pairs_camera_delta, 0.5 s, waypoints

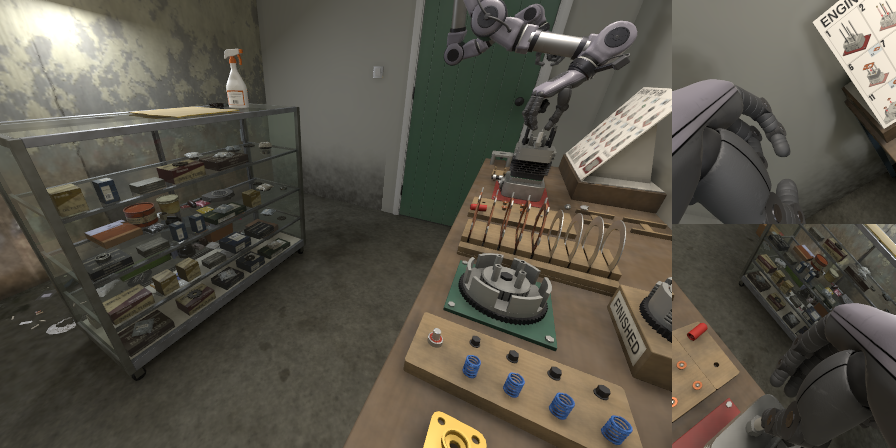R 574 -276 782, -1 89 45, -98 -9 15, 19, tips 15 30 124, 22 64 126, 5 64 125, -11 40 66, -27 38 59. L 926 -690 1230, -1 89 46, -86 -24 45, 10, tips 16 -29 108, 22 -64 110, 5 -44 74, -11 -40 66, -27 -38 59. Base. Camera 1143, 1 -89 -46

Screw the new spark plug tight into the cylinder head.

R: position x=+5 y=+9 z=+8 rotation rx=+0.5 ry=+0.5 rz=+0.0 grip=+1 thumb thumb_x=+0 thumb_y=+0 thumb_z=+0 index index_x=+0 index_y=-1 index_z=+0 middle middle_x=+0 middle_y=+0 middle_z=+0 ring ring_x=+0 ring_y=+0 ring_z=+0 little little_x=+0 little_y=+0 little_z=+0 | L: grip=+1 thumb thumb_x=+0 thumb_y=+1 thumb_z=+0 index index_x=+0 index_y=+1 index_z=-1 middle middle_x=+0 middle_y=+0 middle_z=+0 ring ring_x=+0 ring_y=+0 ring_z=-1 little little_x=+0 little_y=+0 little_z=+0 | base forward=+0 left=+0 turn_left=+0.0
